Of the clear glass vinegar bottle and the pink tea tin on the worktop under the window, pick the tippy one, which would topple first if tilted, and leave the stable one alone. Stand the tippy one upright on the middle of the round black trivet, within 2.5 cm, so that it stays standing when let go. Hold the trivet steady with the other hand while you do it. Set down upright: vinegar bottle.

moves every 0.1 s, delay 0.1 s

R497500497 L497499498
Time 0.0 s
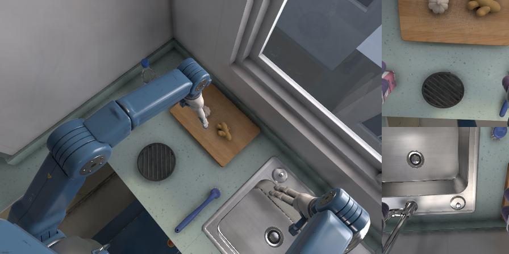C572 R571687242501600500432500574126t500425646i512574647m488574647e508618184 L495697324500600500568500426126t500575645i512426647m488426647e433619267

R498496498 L499495499
R497492498e515520514 L499491498e514519513
R496486497e515510514 L498484497e514509512
R496478496e515505514 L497477497e514503513
R495474496e515505514 L497472497e513504513
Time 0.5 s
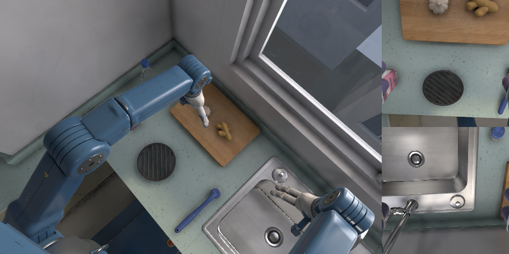C572 R572682242500600500432500574126t500425646i512574647m488574647e508615184 L495692325500600500568500426126t500575645i512426647m488426647e433616267

R495476496e515507514 L497473498e514505513
R495480496499500501500e516508515 L497478498e514506513
R496483496e517508515 L497481497e514506513
R496484495e516507515 L497481497e515506513
R495484494e516507514 L496481497e515507514
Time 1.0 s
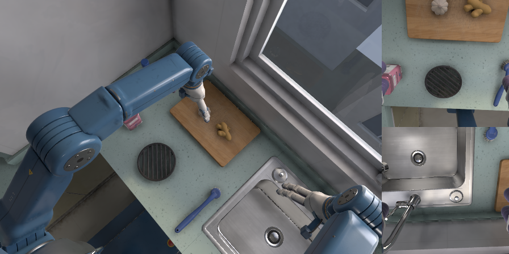C572 R572669242501600500432500574126t500425646i512574647m488574647e508603184 L495679325500600500568500426126t500575645i512426647m488426647e432604267

R494483494e516507515 L496481496e515507514
R493484495e516508515 L496481496e515507514
R494488495e516509515 L496485496e516508514
R494495495e517514515 L496492496e516513515
Re517522515 L496499496499500501500e516521515
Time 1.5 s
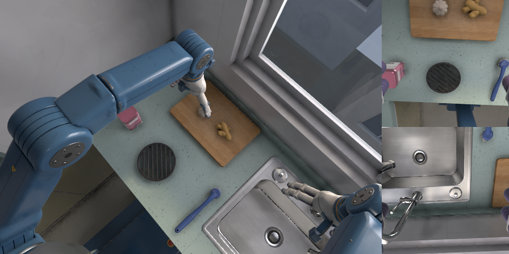C572 R571660242501600500432500574126t500425646i512574647m488574647e507592183 L495669325500600500568500426126t500575645i512426647m488426647e432593267

L496502496
hold
hold
hold
R489505496499501503500t500511500i500488500m500488500 L495502497500500498500t500488500i500512500m500512500
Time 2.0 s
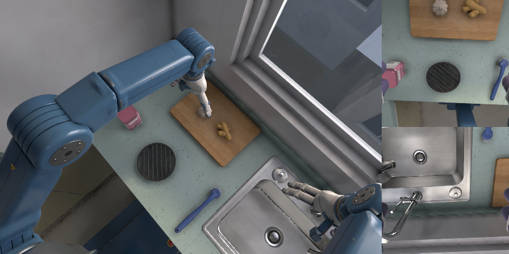C572 R571660242501600500432500574126t500425646i512574647m488574647e507590183 L495669325500600500568500426126t500575645i512426647m488426647e432592267

R484508499499503504500t500512500 L496503498500501495500
R477511502500505506500t500511500i500489500m500489500 L497505499500501492500t500489500i500511500m500511500
R472514504500506508500t500508499i500490499m500490499 L497506501500501489500t500493499i500510499m500510499
R468517506500507509500t500506500i500489500m500489500 L497506501500501486500t500494500i500510500m500510500
R463521508500508511500t500506500i500489500m500489500 L497508500501501484500t500494500i500504500m500504500
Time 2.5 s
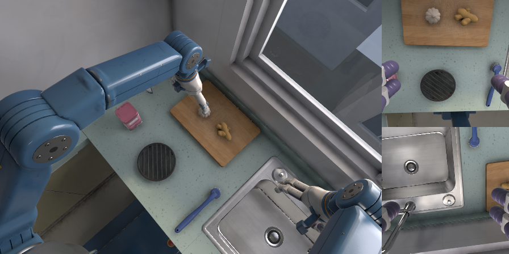C572 R563663245492600501438494579101t500440646i512558647m488558647e506590185 L495672325513599500566491425102t500561646i512442647m488442647e428588268

R461523510501509512500t500506500i500489500m500489500 L497508500503499483500t500493500i500504500m500504500
R462525510501509513500t500507500i500489500m500489500 L496507499504498484500t500498501i500505500m500505500
R463526509500509513500t500508500i500489500m500489500 L495507499505497484500t500501500i500503500m500503500
R465527510500509513500t500508500i500488500m500488500 L493507499507496485500t500499500
R465528510501510513500t500509500i500490500m500490500 L490507500509494486500t500493500i500506500m500506500
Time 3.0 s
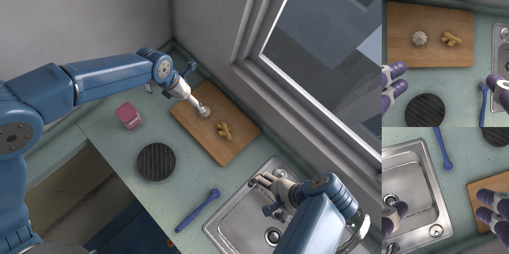C572 R544677252471596504455483588075t500449646i512541647m488541647e503592190 L495676326542591507563476426091t500556646i512449647m488449647e416582269

R465528510501510512500t500509500i500495500m500495500 L486507502510493488500t500483500i500513500m500513500
R466528510500509512500t500509500i500497500m500497500 L482508503511492491500t500497500i500502500m500502500
R466529510500509513500t500510500 L477510504512490494500t500504499i500495500m500495500
R466531509500510513500t500505499i500493499m500493499 L472512506513489498500
R466531509500510512500t500504500i500499500m500499500 L468514507513488500500
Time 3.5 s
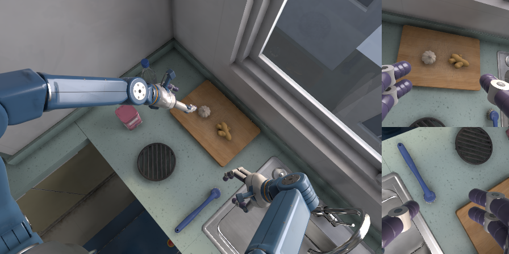C572 R526693258452587511477475594054t500463646i512534647m488534647e502598197 L487681328554578530569479431082t500550646i512452647m488452647e405579271

R467531510500510512500t500507499i500495499m500495499 L466515508513488503500
R467531510500510512500t500502500i500502500m500502500 L462517509513488505500
R468531509500510512500 L460520511512489507500i500499500m500499500
R468532509500510512500 L459523512511490508500
R468532510499510512500 L460526514509490508500
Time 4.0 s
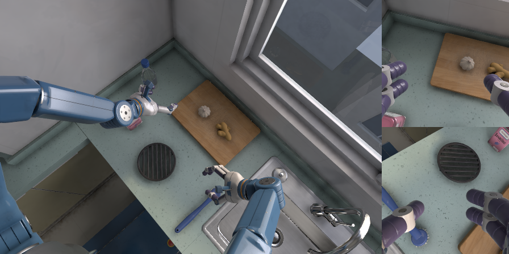C572 R509710264437575520500474597048t500467645i512532646m488532646e503609204 L468691334540572557582499443088t500553645i512448647m488448647e398581276

R467532510499511512500 L461529515508491506500
R468532509500511511500 L464532516506492503500
R468533509500511510500 L466536517505493500500
R468533510500511510500 L469537518505494496500
R469533510500511511500 L470537519505496494500
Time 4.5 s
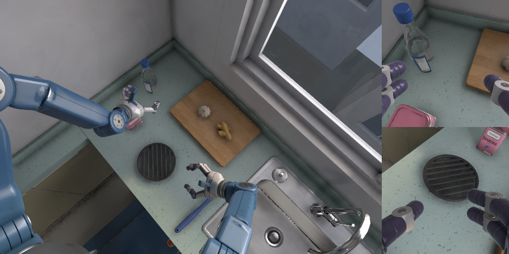C572 R493729270428561532524479595049t500466645i512533646m488533646e502624210 L450708342528566570589509455088t500553645i512448647m488448647e392595290

R471531509501511510500 L472535520507497492500
R472529509501511509500 L474534520508497491500
R475525507501510508500 L479528519509499492500
R479522506501509507500 L484522516509501493500
R484516504501507505500 L491514512507502495500
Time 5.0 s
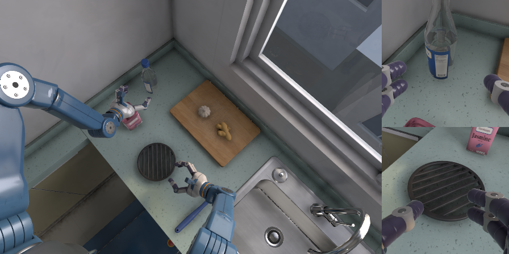C572 R479745276426549546545485588049t500466645i512533646m488533646e500642214 L439726354534551579592501460088t500553645i512448647m488448647e385618302

R488510502501505503500 L495508507505502497500
R492504500 L496503503503502499500
hold
hold
hold
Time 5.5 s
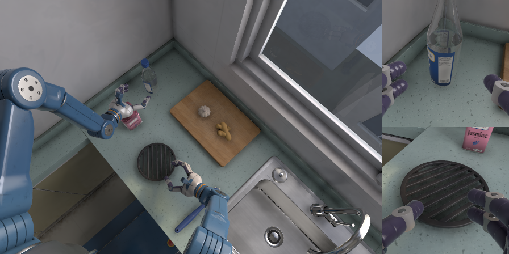C572 R476750278427546551551486585049t500466645i512533646m488533646e499649214 L438729357538545581590500457088t500553645i512448647m488448647e387625304

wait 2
L496498499
R497496498 L495497499
L495497499
R497497498
hold
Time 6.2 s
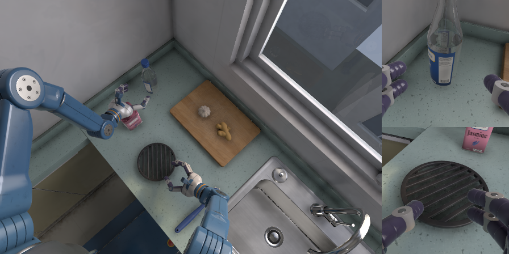C572 R476749278427546551551486585049t500466645i512533646m488533646e499648214 L438729356538545581590500457088t500553645i512448647m488448647e386625304

hold
R495500499 L498502505
R493502500 L501506511
R493503501 L505508517
R493505502 L508509523
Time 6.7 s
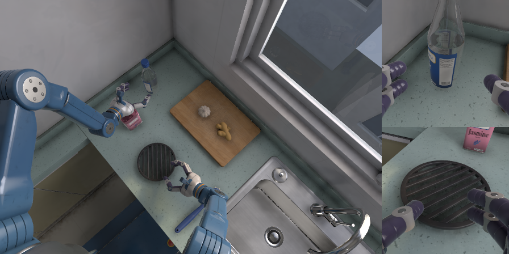C572 R475751278427546551550486585049t500466645i512533646m488533646e499649214 L439731360538545581590500457088t500553645i512448647m488448647e389626304

R493507501 L510508528
R493507500 L512506531
R494505499 L511503529
R495503498 L509501523
R496502498 L506499517
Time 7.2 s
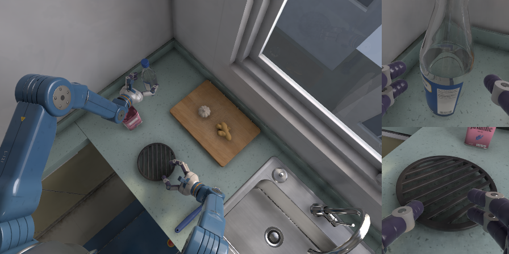C572 R473755280427546551550486585049t500466645i512533646m488533646e498654214 L446735375539545581590500457088t500553645i512448647m488448647e402632304

R497501498 L503498512
hold
L497498501
R497497498
hold
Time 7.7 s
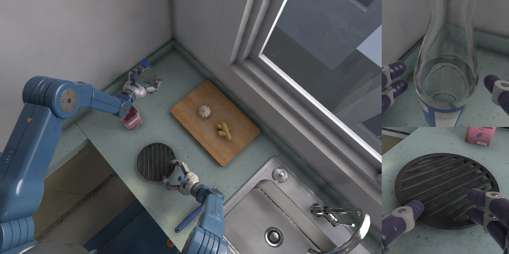C572 R473756280427546551550486585049t500466645i512533646m488533646e498656214 L448735380538545581590500457088t500553645i512448647m488448647e405633303

L497498499
R497498498
R497499498
R497499498
R497499498
hold
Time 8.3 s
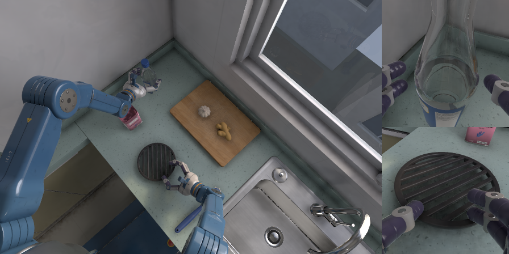C572 R473757280427546551550486585049t500466645i512533646m488533646e498657213 L448735380538545581590500457088t500553645i512448647m488448647e405633303

hold
Lt500493500i500505500m500505500
R497499498 Lt500487500i500512500m500512500
hold
Li500512500m500512500
R497500498t500499500 Lt500496500i500512500m500512500
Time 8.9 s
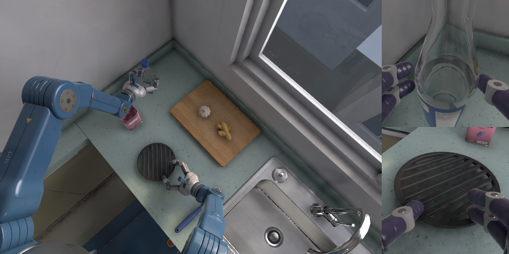C572 R473757280427546551550486585049t500466645i512533646m488533646e498657213 L448735380538545581590500457067t500542645i512458647m488458647e405633303

Lt500508500i500501500m500501500
R497499498 Lt500500501i500503499m500503499
Lt500487498i500509498m500510498
Lt500474496i500519496m500520496
Rm500501501
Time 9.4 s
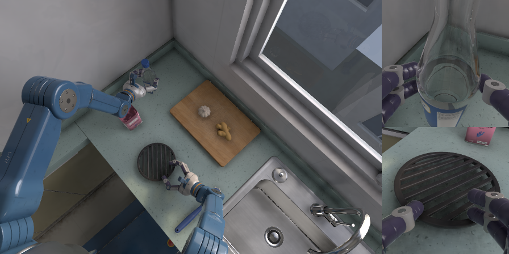C572 R473757280427546551551486585050t500466645i512533646m488533646e498657213 L448735380538545581590500457059t500541646i512465646m488464646e405633303

L498497499t500472493i500524494m500525494
Rt500499501 L498492498
L498485496
L500476491i500523495
L501471484
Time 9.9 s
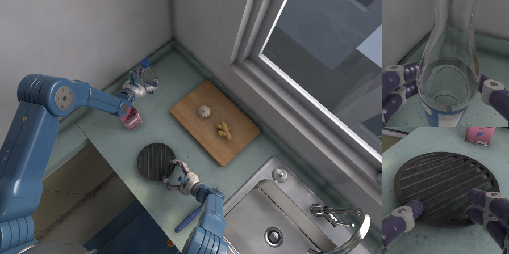C572 R473757280427546551550486585050t500466646i512533646m488532647e498657213 L448732379538545581590500457057t500540645i512466646m488466646e403631303

R496498497 L504471474500504500500
Rm500503500 L506474464500509500500
Rt500499500 L506480458500512500500
R496499498 L506483454500514500500
L504486451500516501500
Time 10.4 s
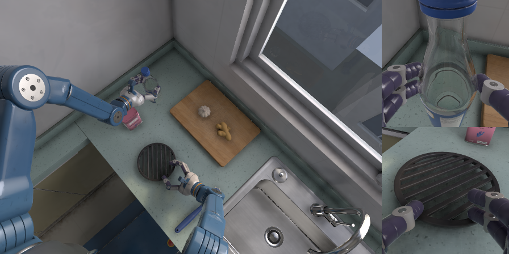C572 R473757280427546551550486585050t500466646i512533646m488534647e498657213 L453720361548546575584500445056t500540645i512468646m488466646e393619302

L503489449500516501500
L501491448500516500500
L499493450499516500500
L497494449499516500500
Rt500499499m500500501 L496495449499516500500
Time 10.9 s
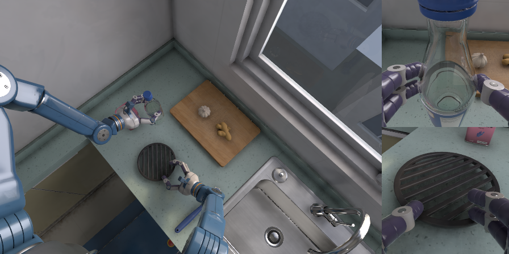C572 R473757280427546551550487585051t500466646i512533646m488534647e498657213 L457716334567547558565501424056t500540645i512468646m488466646e376618301

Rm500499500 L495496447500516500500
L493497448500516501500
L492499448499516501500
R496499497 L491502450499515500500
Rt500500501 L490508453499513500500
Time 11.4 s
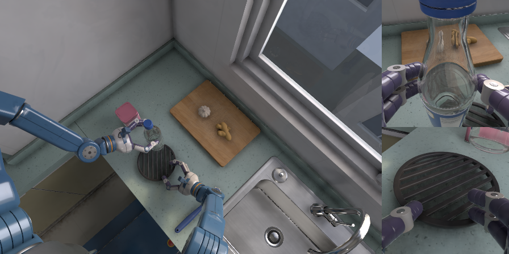C572 R473757280427546551551486585051t500465645i512533646m488534647e498657213 L458717307580548537541501409056t500540645i512468646m488466646e358627299

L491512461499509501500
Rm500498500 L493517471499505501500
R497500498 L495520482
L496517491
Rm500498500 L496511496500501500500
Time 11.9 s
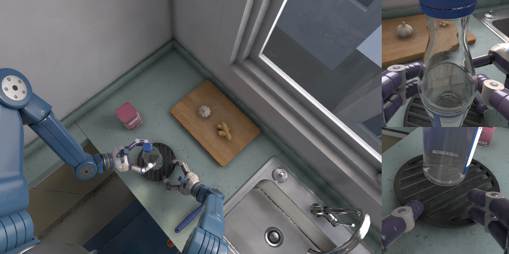C572 R473757280427545551550486585050t500466645i512533646m488534647e498657213 L457727291583549527531500405056t500540645i512468646m488466646e377628304

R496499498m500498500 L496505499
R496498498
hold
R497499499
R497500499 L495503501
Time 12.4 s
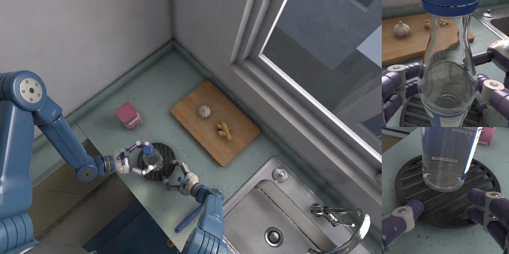C572 R473757279427546551551486585050t500466646i512533646m488533647e498657213 L457728290584547527530501405056t500540645i512468646m488466646e386629305

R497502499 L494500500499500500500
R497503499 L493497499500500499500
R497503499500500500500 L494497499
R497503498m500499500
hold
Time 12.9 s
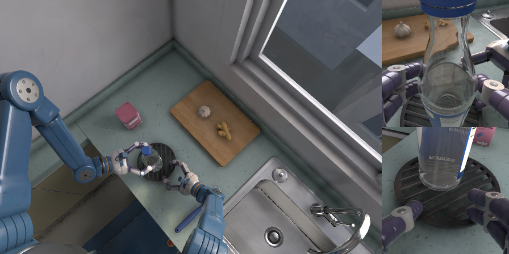C572 R473757280426545551550486585050t500465645i512533646m488532646e498658213 L456727289584546527530501405056t500540645i512468646m488466646e383630305

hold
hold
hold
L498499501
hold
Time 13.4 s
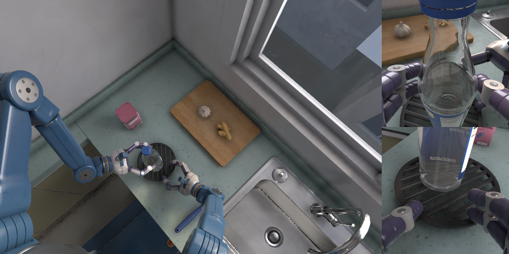C572 R473757280426545551551486585050t500465645i512533646m488532646e498658213 L456727289584546527530501405056t500540645i512468646m488466646e383630305

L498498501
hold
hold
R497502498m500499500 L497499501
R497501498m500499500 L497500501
